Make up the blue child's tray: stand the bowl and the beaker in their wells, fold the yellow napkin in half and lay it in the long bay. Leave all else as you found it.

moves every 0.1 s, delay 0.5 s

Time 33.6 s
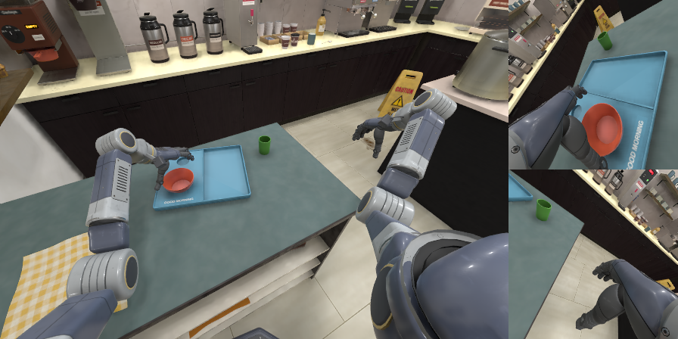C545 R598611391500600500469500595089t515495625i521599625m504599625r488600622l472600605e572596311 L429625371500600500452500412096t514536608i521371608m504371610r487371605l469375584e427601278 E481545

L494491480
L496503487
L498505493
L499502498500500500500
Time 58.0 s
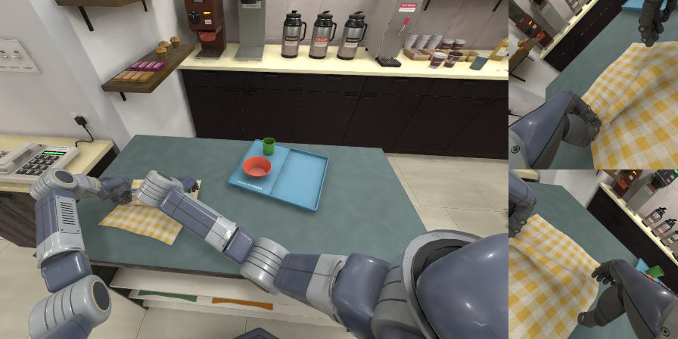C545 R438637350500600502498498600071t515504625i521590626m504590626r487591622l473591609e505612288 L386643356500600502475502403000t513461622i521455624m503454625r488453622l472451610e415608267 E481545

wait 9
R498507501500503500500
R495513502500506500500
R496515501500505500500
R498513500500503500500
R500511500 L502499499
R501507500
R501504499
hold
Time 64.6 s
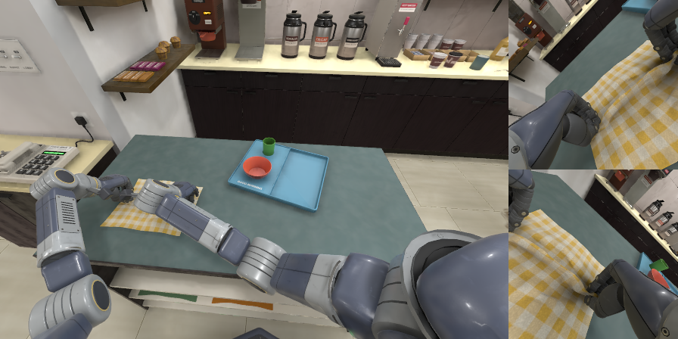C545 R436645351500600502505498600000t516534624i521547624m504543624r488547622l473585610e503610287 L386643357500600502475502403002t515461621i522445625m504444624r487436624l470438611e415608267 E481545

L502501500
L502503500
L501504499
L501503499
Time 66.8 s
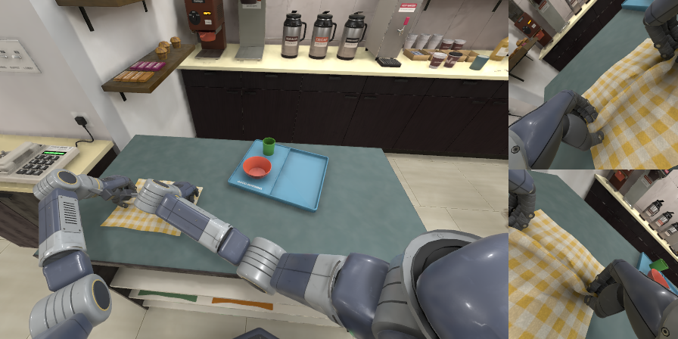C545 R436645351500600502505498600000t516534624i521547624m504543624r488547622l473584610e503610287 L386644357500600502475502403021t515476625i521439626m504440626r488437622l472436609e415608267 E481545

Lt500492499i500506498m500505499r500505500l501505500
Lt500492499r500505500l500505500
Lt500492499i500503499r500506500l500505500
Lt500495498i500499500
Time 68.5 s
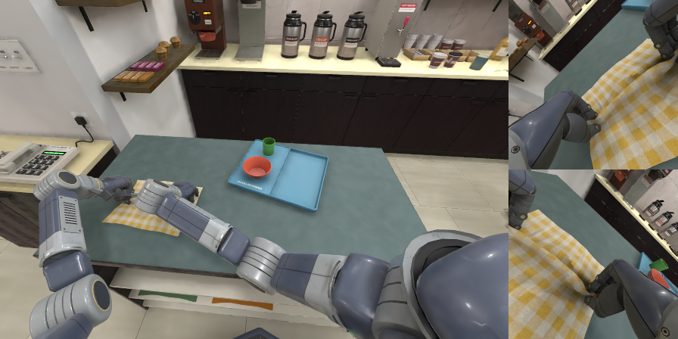C545 R436645351500600502505498600000t516534624i521547624m504543624r488547622l473584610e503610287 L386645357500600502474502403000t515461624i522450625m503453625r487453622l472451609e415608267 E481545

R501484500 L501483499
R501491500 L501490500
hold
hold
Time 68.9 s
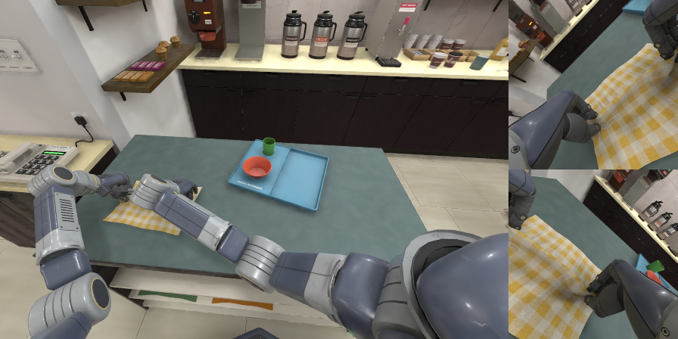C545 R436639351500600502505498600000t517534623i521547625m504543623r488547622l473584610e502609288 L386639357500600502475502403000t515461624i522450625m503453625r487453622l472451609e415607268 E481545

hold
R505487499501497500500 L505487499501498499500
R508473500503494499500 L508473500502495499500
R511462501504492499500 L510461501504492499500
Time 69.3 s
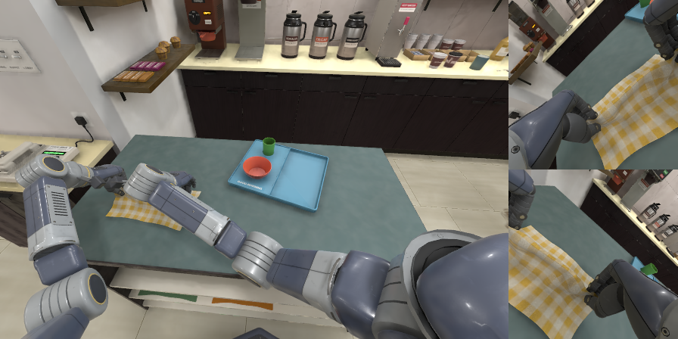C545 R436632351500600502505498600000t517534623i521547625m504543623r488547622l473584610e501607289 L386632357500600502475502403000t515461624i522450625m503453625r487453622l472451609e414605269 E481545

R512454501504490499500 L513454501505490499500
R515451501504489498500 L515451501504490499500
R519452502504490498500 L519452502504491499500
R527459505504490499500 L527458504504492499500
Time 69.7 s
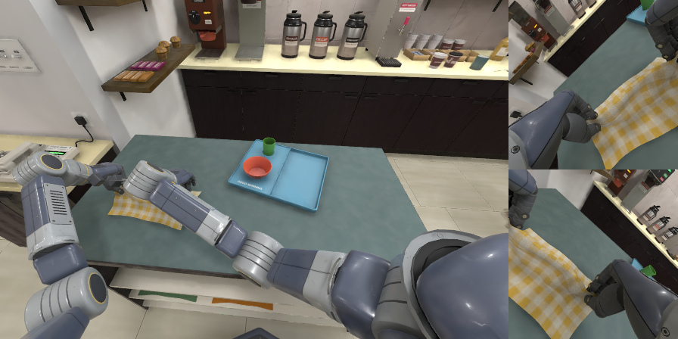C545 R437628351501600503502497600000t517534623i521547625m504543623r488547622l473584610e502608289 L387628357501600503477503403000t515461624i522450625m503453625r487453622l472451609e414605269 E481545

R535466508504490499500 L536466505504491498500
R542478515504489498500 L541478499504489498500
R544488522505488498500 L543488492504489499500
R545494524505489498500 L546494492504490499500
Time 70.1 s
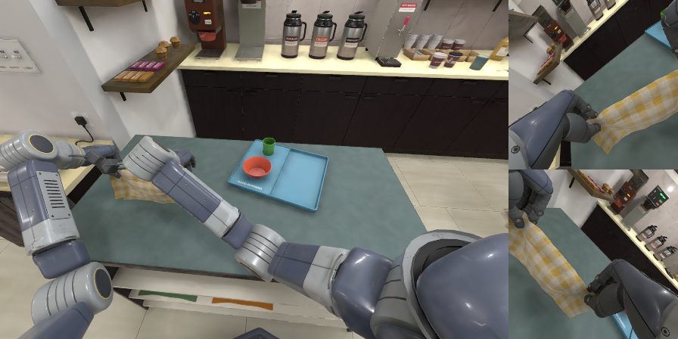C545 R442608352502600510487491599000t517535623i521547625m504542623r488547622l473584610e502606293 L392608358502599510491510401000t515460624i522450625m503453625r487453622l472451609e416604271 E481545

R546495522504491498500 L548495495504492499500
R547496520503492499500 L550496497504493499500
R547496520503492499500 L551496498503492498500
R545495520504492499500 L552495498503492498500
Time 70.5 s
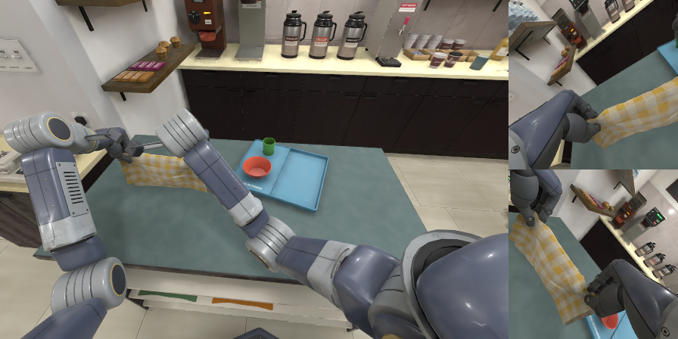C545 R458596358502599517471485594000t517535623i521547625m504542623r488547622l473584610e508606298 L408596359502599517507517402000t515460624i522450626m503454625r487453622l472451609e422604274 E481545

R544495520504492499500t504537480 L552495497503493499500
R543496520503492498500 L552496497503493499500
R542496519503492498500 L552496498503492499500
R541495518503492499500 L551495498503492499500
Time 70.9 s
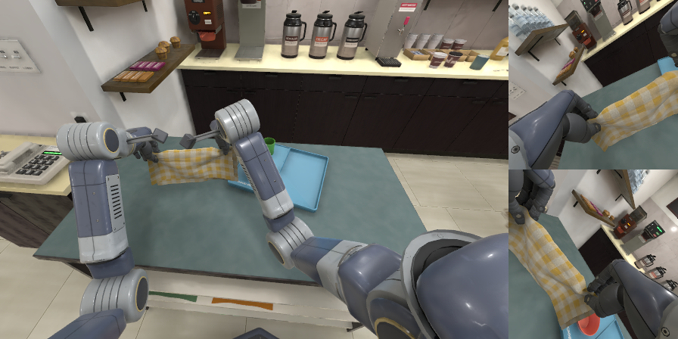C545 R478594368501597523457480588000t517535623i521547625m504542623r488547622l473584610e519610300 L429594357501597523519523405000t515460624i522450626m503454625r487453622l472451609e432610272 E481545

R541495518503492499500 L551495498503493499500
R540495517504492499500 L551496499503493499500
R538496516504493499500 L551496499503493499500
R537496516503493499500 L551496499503493499500
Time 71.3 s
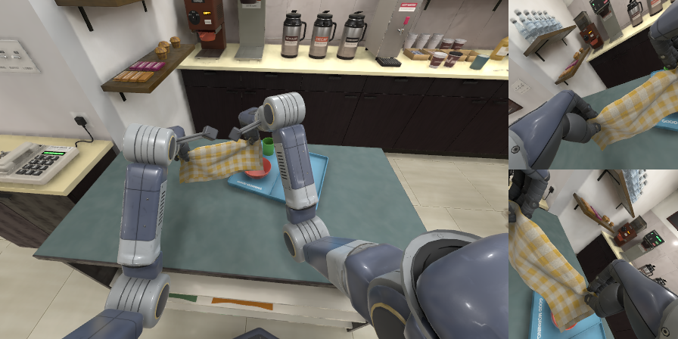C545 R497592378500596528446477581000t517535623i521547625m504542623r488547622l473584610e529611303 L452592357500596528531526409000t515460624i522450626m503454625r487453622l472451609e442611272 E481545

R536495516503492498500 L551495499504493499500
R535495515504492498500 L550495500504493499500
R535495514504493499500 L550496500503494499500
R534496514503493499500 L549496500503494498500
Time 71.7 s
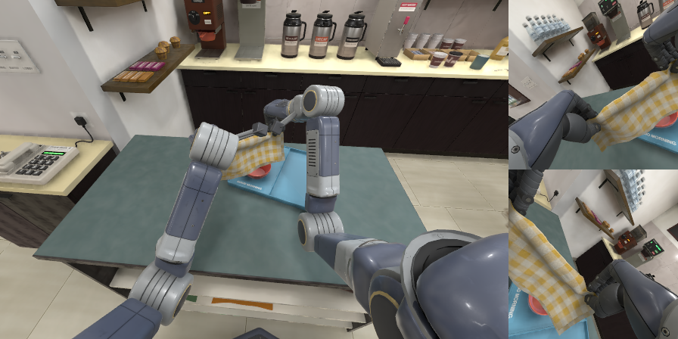C545 R515590386498594533436474572000t517535623i521547625m504542623r488547622l473584610e537610307 L475590357498595532542530414000t515460624i522449626m503454625r487453622l472451609e453608274 E481545

R532496513503493499500 L547496500503494498500
R525496509503495499500 L538496500503495499500
R517497506502497499500 L526497499502496500500
R508498502501498499500 L512498499
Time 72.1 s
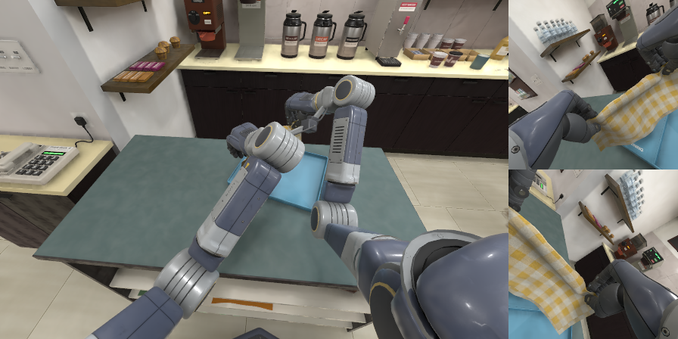C545 R531588394496593537428472563000t517536623i521547625m504542623r488547622l473584610e545605311 L497588357495593537551534421000t515460624i522449626m503454625r487453622l472451609e466601276 E481545

R501498500
hold
hold
hold
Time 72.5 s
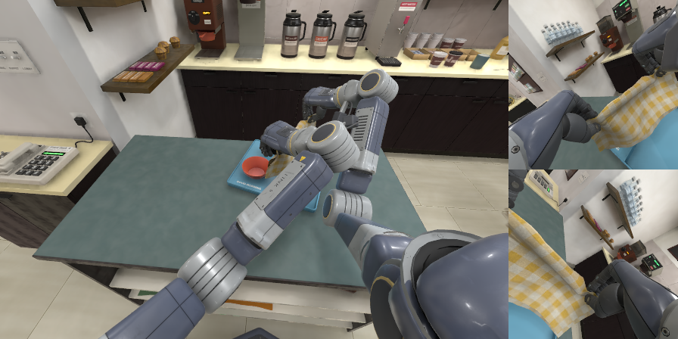C545 R544587399493591540422470555000t517536623i521547625m504542623r488547622l473584610e552600314 L516587358493592540558536427000t515460624i522449626m503454625r487453622l472451609e479590277 E481545

R500499498
R499499497 L499499498
R498499497 L498499498
hold
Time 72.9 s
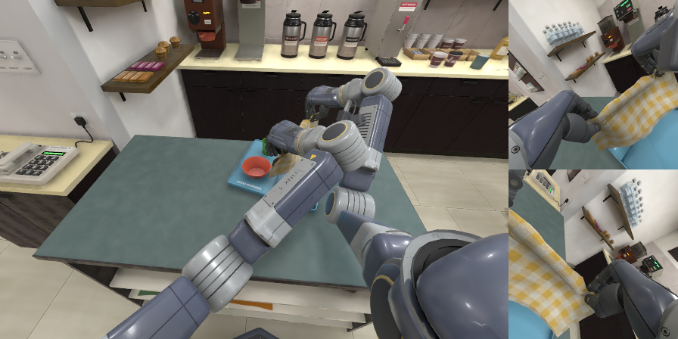C545 R545587400493591540421471554000t517536623i521548625m504542623r488547622l473584610e554599315 L518587358493591540559536428000t515460624i522449626m503454625r487453622l472451609e482588276 E481545

L498500498
hold
hold
hold
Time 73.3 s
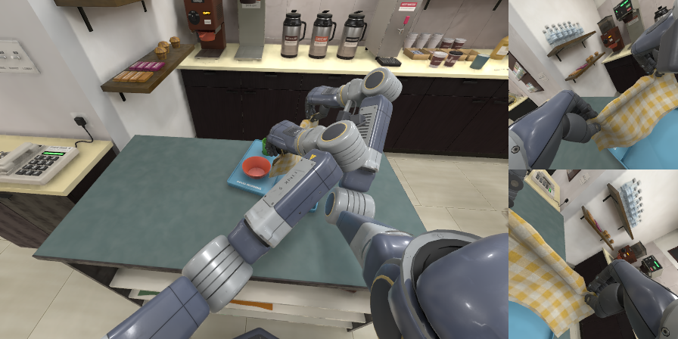C545 R545587400493591540421470554000t517536623i521547625m504542623r488547622l473584610e553599315 L518587358493591540559536427000t515460624i522449626m503454625r487453622l472451609e482588276 E481545

B499498501
B495491504
R500499498 B489480508
B483470512
R505499497500500501500 B479461516
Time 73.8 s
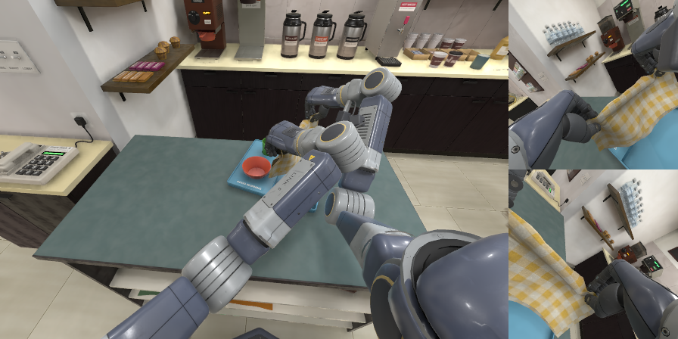C545 R545587400494591540421471554000t517536623i521548625m504542623r488547622l473584610e553599315 L518587358493591540559536427000t515460624i522449626m503454625r487453622l472451609e482588276 E481545

B475454519
B473449521
B472446522
B471445523
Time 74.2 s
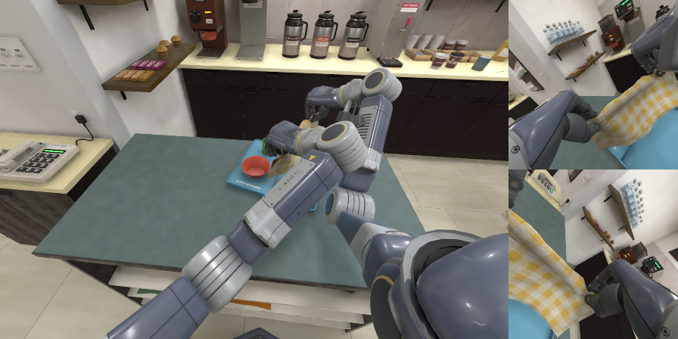C545 R546587399494591540421471554000t517536623i521548625m504542623r488547622l473584610e556599314 L518587358493592540559536427000t515460624i522449626m503454625r487453622l472451609e484588276 E481545

B471447522
B473450521
B476454519
B479461517
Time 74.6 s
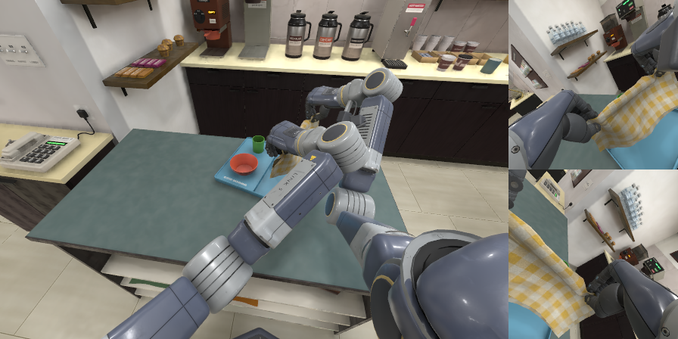C545 R545587399493591540421470554000t517536623i521548625m504542623r488547622l473584610e554599315 L518587358493591540558536427000t515460624i522449626m503454625r487453622l472451609e482588276 E481545

R498500500 B483469513
L497499499 B488479509
B494489504
hold
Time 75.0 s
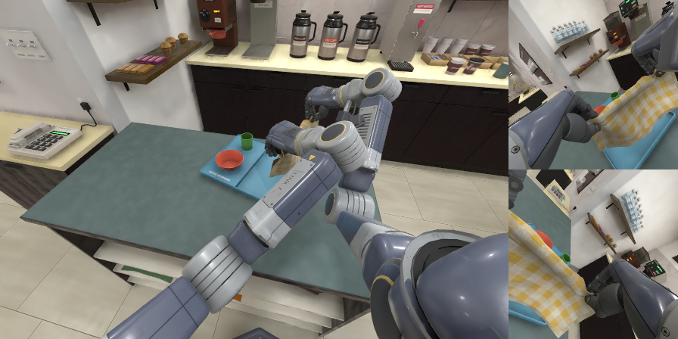C545 R545587400493591540421470554000t517536623i521548625m504542623r488547622l473584610e553599315 L518587358493591540559536427000t515460624i522449626m503454625r487453622l472451609e481588277 E481545

hold
hold
hold
hold
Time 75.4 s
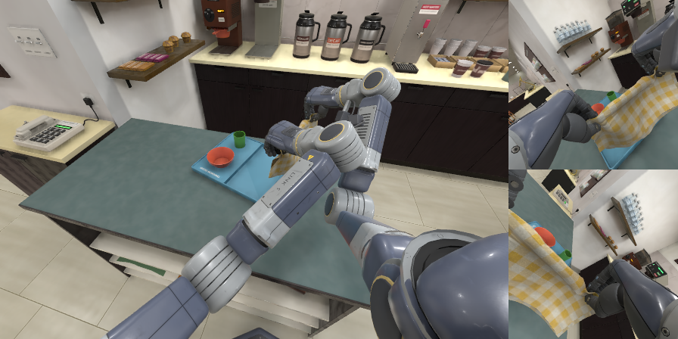C545 R544587400493591540421470554000t517536623i521547625m504542623r488547622l473584610e552599315 L517587358493591540559536427000t515460624i522449626m503454625r487453622l472451609e480589277 E481545

hold
hold
hold
hold
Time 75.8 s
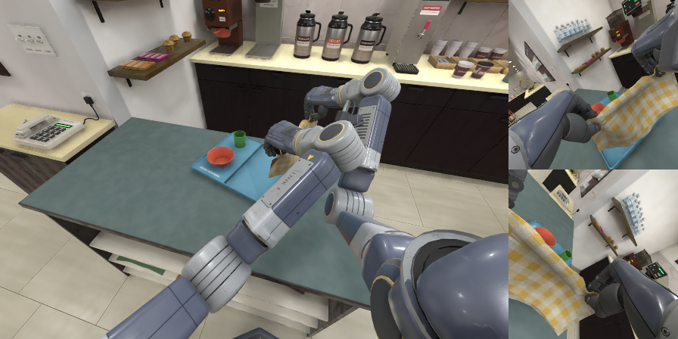C545 R545587400493591540421471554000t517536623i521547625m504542623r488547622l473584610e554599315 L517587358493592540559536427000t515460624i522449626m503454625r487453622l472451609e482588276 E481545

hold
hold
hold
hold
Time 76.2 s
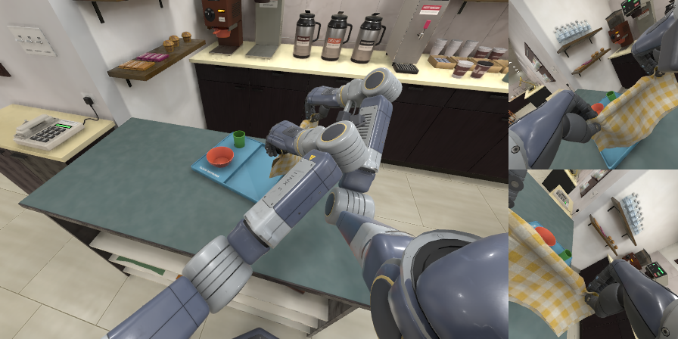C545 R545587399493591540421470554000t517536623i521547625m504542623r488547622l473584610e553599315 L518587358493591540559536427000t515460624i522449626m503454625r487453622l472451609e481588276 E481545

R498511498 L498511498
R498524498 L497524497
R497534497 L497535497
R496539497 L497540497
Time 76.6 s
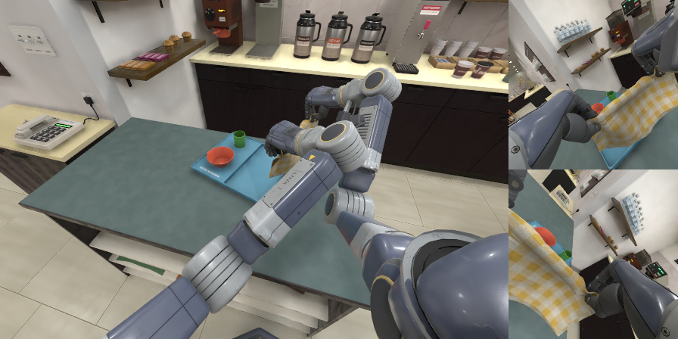C545 R545587399493591540421470554000t517536623i521547625m504542623r488547622l473584610e553599315 L518587358493591540559536427000t515460624i522449626m503454625r487453622l472451609e482588276 E481545

R495542498 L495543497
R493541500 L492541499
R484533506 L483533506
R474524514 L473524514
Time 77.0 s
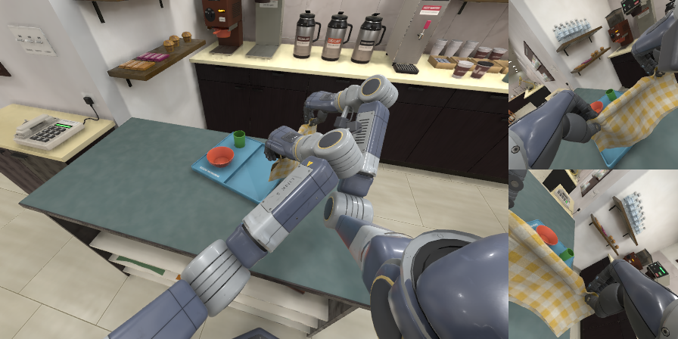C545 R545593399493591540421471554000t517536623i521547625m504542623r488547622l473584610e553602313 L517592358493591540559536427000t515460624i522449626m503454625r487453622l472451609e480592275 E481545

R466518519 L467518519
R465515521 L465515521
R468518519 L467517520501500499500
R471523517 L470522517
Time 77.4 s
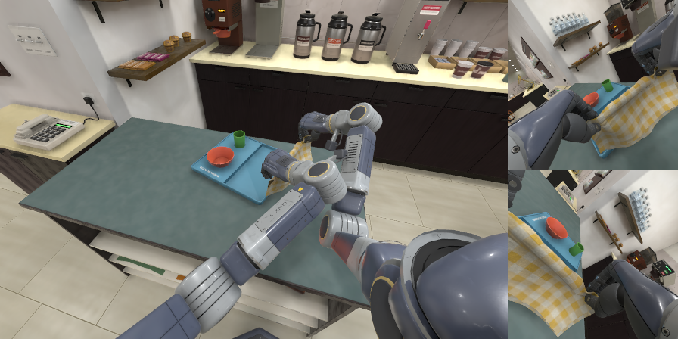C545 R543611399493591540421470554000t517536623i521547625m504542623r488547622l473584610e550611305 L515611357493591540559536427000t515460624i522449626m503454625r487453622l472451609e476601271 E481545

R472527516 L472526515
R473528515 L473526515
R475527514 L475525515500500500500
R478525513 L478522513
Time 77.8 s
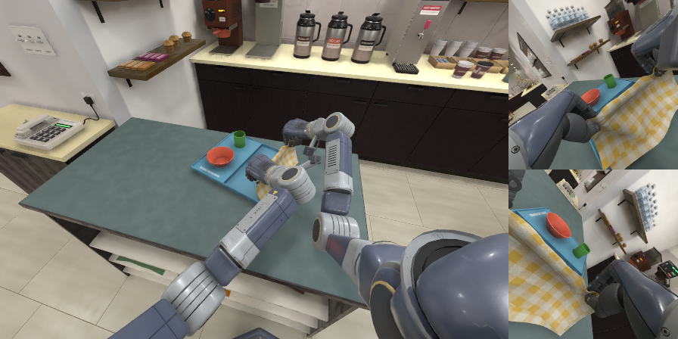C545 R530621407493592540421471554000t517536623i521547625m504542623r488547622l473584610e546610306 L502620366493592540559536427000t515460624i522449626m503454625r487453622l472451609e468606271 E481545

R483518510 L482517509
R488512506 L487512506
R494505502 L494505502
R498501499 L498500499
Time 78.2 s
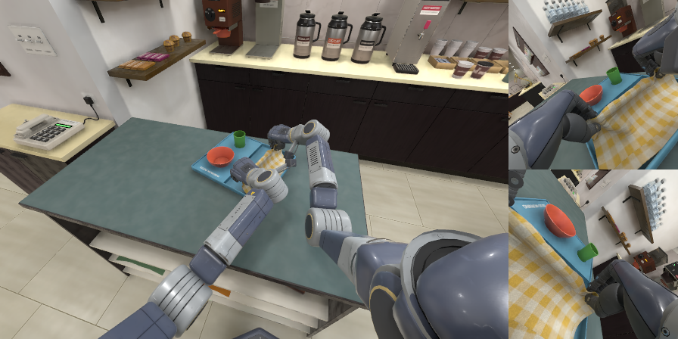C545 R517632416493592540421471554000t517536623i521547625m504542623r488547622l473584610e541608308 L490632374494591540559536428000t515460624i522449626m503454625r487453622l472451609e462609271 E481545

hold
hold
hold
hold
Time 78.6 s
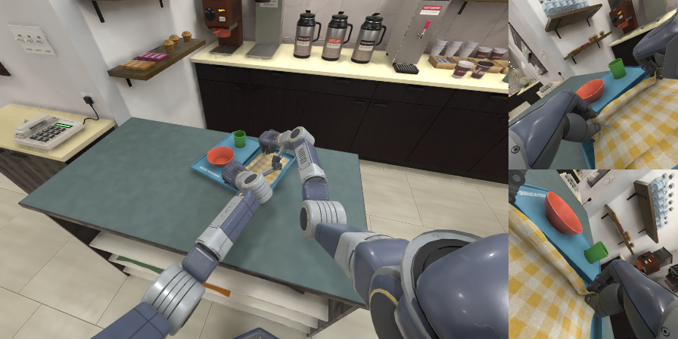C545 R510642421493591540421471554000t517536623i521547625m504542623r488547622l473584610e538604311 L482640379494591540559536427000t515460624i522449626m503454625r487453622l472451609e459609271 E481545

R499497498t503532483i497481490m501497497r499503500 L499497499t505465480i497520490m502507495r500497500l499497501
R499495498t501512495i500503500m499513501r499512501l500499500 L499495499t502487493i499500498m500491500r499485502l497487502
R500494498t499487501i500526502m499533504r499527501 L499494499t500516500i499481501m499475502r499474502l498474501
R500492498t498475502i500530501m500535503r500528500l500501499 L500493498t499528501i499473500m498467502r500475500l501474500
R500488499t499473503i499523499m501522500r500516500l500501499 L500488498t499531502i499475499m499475499r501485499
R499482498t499486501i499512499m501509499r501505499l500499500 L500482498t499517501m500489498r501491498l502490498
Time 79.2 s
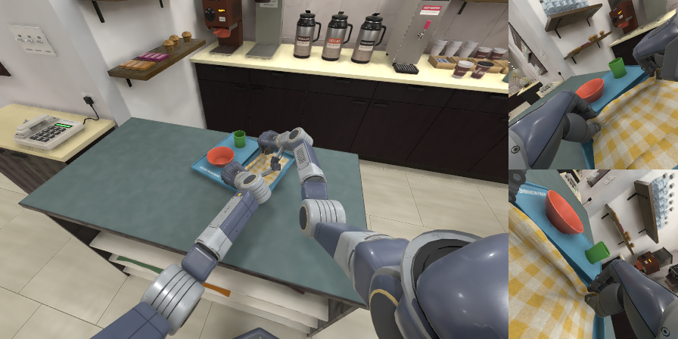C545 R509642421493591540421470554000t517536623i521547625m504542623r488547622l473584610e538604312 L482640379494591540559536427000t515460624i522449626m503454625r487453622l472451609e458609272 E481545

R500470496t500496500m500503499r501504499 L500471496t500505500i500496500r500494499
R502461492i500502500 L502462492
R505457484496499500500 L505460484497499501500
R508459476492498501500 L508462477493499501500
